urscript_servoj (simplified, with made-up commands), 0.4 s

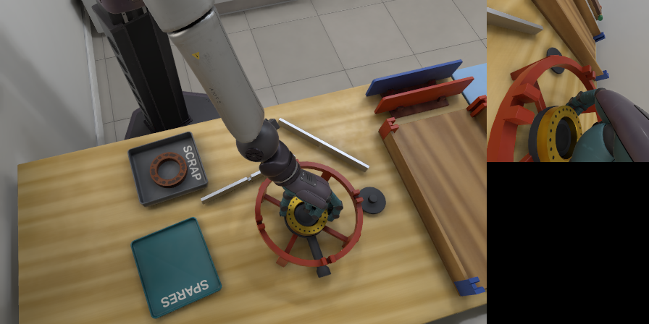R joints 15 70 15 80 -60 -13 -9, 696 2 62, 32 -24 -91, 64 77 2, 87, tips 14 -4 124, 24 98 125, 6 98 125, -10 43 56, -22 42 51. Torso joints 871. Camera 783 -243 807, -33 25 -91, 61 79 0
servoj([0.2637, 1.2142, 0.2609, 1.4035, -1.0471, -0.2183, -0.1615])
rq_move(25)
set_thumb([0.014, -0.004, 0.124])
set_index([0.024, 0.098, 0.125])
set_middle([0.006, 0.098, 0.125])
set_ring([-0.010, 0.043, 0.056])
set_little([-0.022, 0.042, 0.051])
set_torso([0.871])

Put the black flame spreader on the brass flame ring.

servoj([0.3250, 1.2234, 0.3488, 1.3945, -1.1576, -0.1567, -0.1081])
rq_move(0)
set_thumb([0.015, -0.012, 0.123])
set_index([0.024, 0.105, 0.125])
set_middle([0.006, 0.107, 0.125])
set_ring([-0.010, 0.040, 0.062])
set_little([-0.021, 0.039, 0.056])
